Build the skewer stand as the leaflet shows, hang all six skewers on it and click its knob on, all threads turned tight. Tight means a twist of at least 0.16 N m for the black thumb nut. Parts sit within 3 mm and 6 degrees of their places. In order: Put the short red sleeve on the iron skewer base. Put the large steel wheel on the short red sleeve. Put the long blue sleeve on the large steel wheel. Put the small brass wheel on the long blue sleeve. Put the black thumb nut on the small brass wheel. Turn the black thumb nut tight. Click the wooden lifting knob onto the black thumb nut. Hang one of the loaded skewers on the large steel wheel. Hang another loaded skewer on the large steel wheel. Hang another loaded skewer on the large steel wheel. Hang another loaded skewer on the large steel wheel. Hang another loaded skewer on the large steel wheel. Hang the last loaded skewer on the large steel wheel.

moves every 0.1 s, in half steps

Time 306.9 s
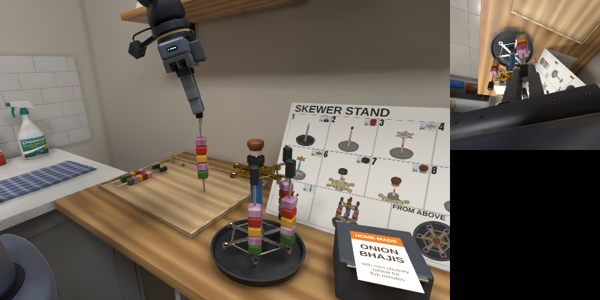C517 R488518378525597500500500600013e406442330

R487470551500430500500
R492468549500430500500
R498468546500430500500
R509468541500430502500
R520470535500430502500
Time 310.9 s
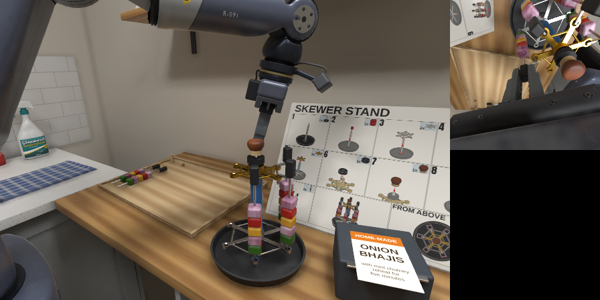C517 R516538377474596506484502401013e453463344

R498510500
R498504500
hold
hold
R498498498500500500510
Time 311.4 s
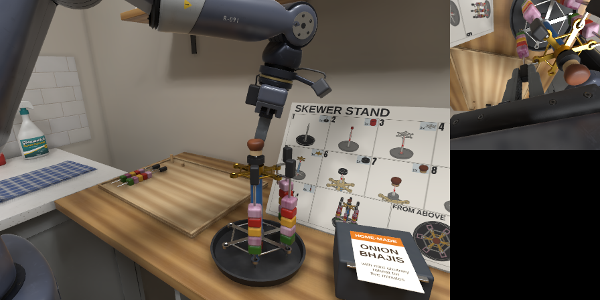C517 R516539377474596506485502401013e453463344

R498498498500500500507
hold
hold
R498498500500500500511
R498490500
R498478500500500500508
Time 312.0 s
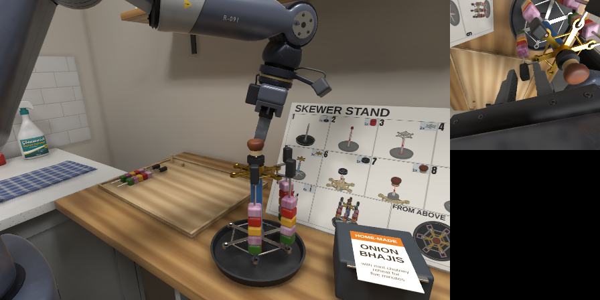C517 R516539377474596505485501401028e453463344

R493464507500504498500
R486458518499512496500
R471466537497524494500
R458482555497534492500
R447504570495542489500
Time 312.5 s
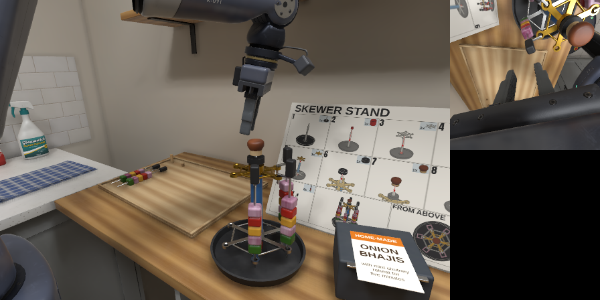C517 R510531385480598508468501405032e445458345

R439520579494548487500
R437530581492550487500
R437534579492550487500
R437538579491550489500
R440538575491548491500
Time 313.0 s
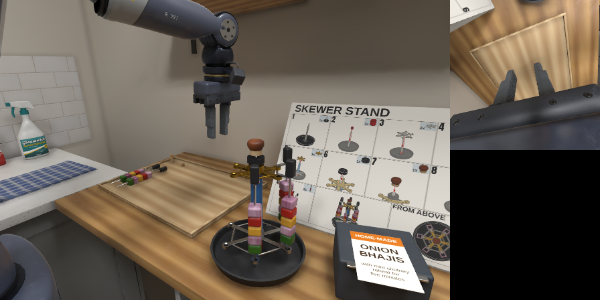C517 R495538405494600506433500426032e433454352

R440538575491550491500
R440540577489550492500
R440540575489550494500
R438542575489550494500
R438542573486550496500
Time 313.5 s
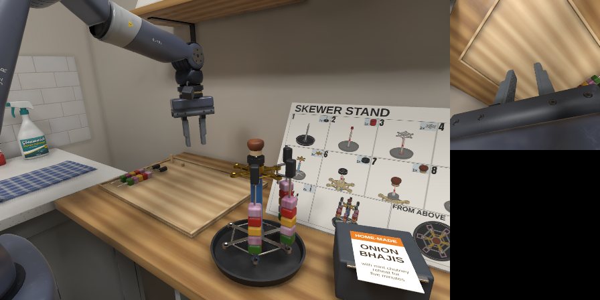C517 R476550428502600495405500469032e429459367

R438542575486550498500
R436544574488550498500
R436544572488550500500
R436542572488550502500
R436544574488552502500
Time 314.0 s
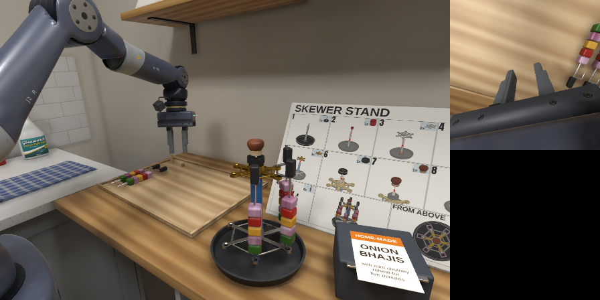C517 R460561446498598482401500511032e427474387

R434546574487552504500
R436548572487550506500
R441546565489544507500
R446542556491540507500
R461530539493530505500
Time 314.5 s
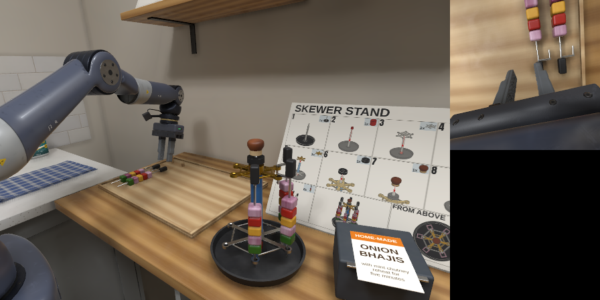C517 R441576467482595473418500557032e426499404

R477520523497518504500
R489508509500508502500
hold
hold
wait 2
R503498496
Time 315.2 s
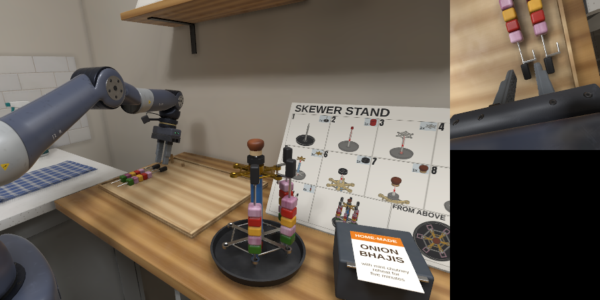C517 R438578471478594473423500564032e425505407

R504498497
hold
hold
hold
R499502496500500500497
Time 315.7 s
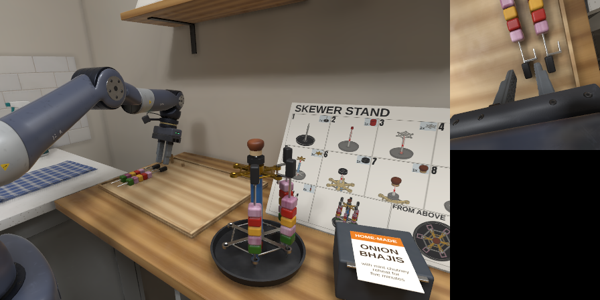C517 R438579470478594473423500564031e426505407

R499508496
R499516496500500500495
R499522496500500500494
R498524498
R500522498
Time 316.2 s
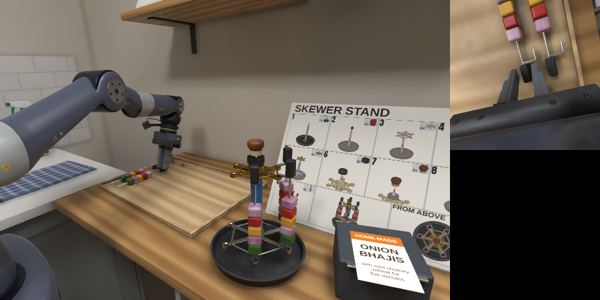C517 R438584470478594473423500564023e426507407

R500516498
R501508496
R501502496
hold
R500498498
R500498498502500500484
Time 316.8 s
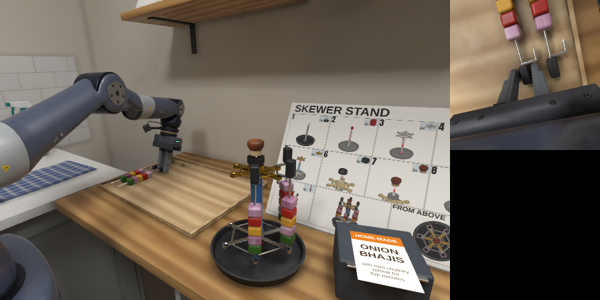C517 R438586470478594473423500564023e426508408

hold
hold
hold
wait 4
R500492498
R501482496500502500500
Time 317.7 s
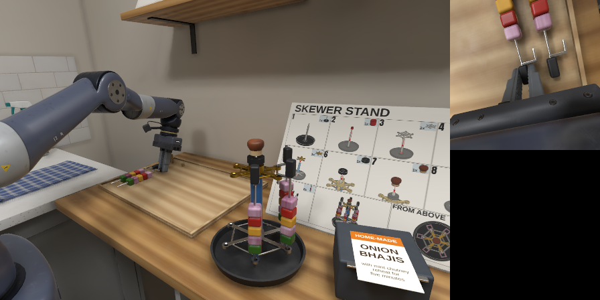C517 R438586470478594474423500564013e426508407

R505470491503506496500
R511460481507512493500
R521450462512524487500
R530448443516534482500
R538448426519540476500
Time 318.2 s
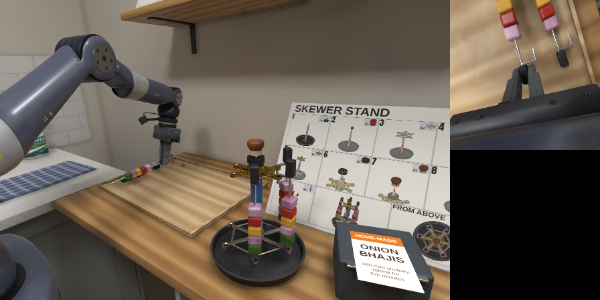C517 R443575463484598486435501576013e425486397

R542450413518546470500
R545454405516546468500
R545456403512546467500
R547456401511548465500
R547456401507548465500
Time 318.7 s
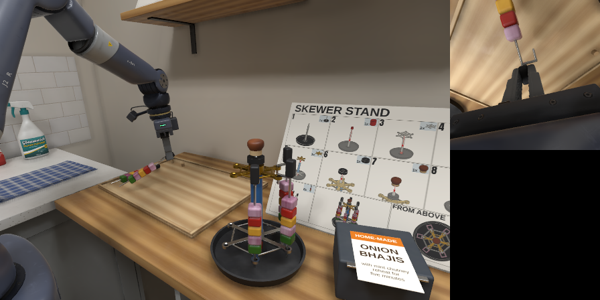C517 R455563439512599503475500597013e419458371

R547456399503548464500
R550456398501548464500
R550456398497548463500
R550456396493550463500
R550456396491550464500
